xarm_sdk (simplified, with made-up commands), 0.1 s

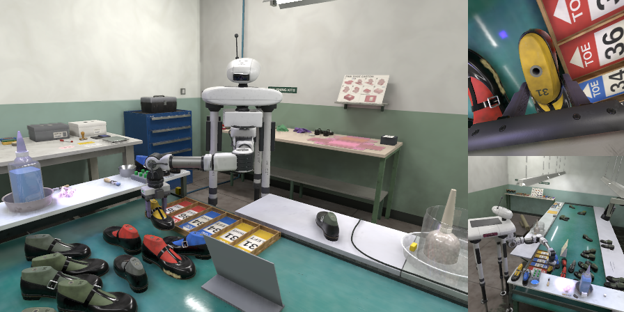R 582 -405 781, 1 0 -100, -57 82 -1, 58. Base. Camera 1774 -180 1326, -97 8 -24, 8 100 2
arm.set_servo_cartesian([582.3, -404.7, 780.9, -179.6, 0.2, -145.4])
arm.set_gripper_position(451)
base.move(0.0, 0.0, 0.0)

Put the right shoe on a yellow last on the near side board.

arm.set_servo_cartesian([575.6, -341.2, 790.6, -179.9, 0.3, -143.8])
arm.set_gripper_position(374)
base.move(-0.1, 0.2, 0.0)
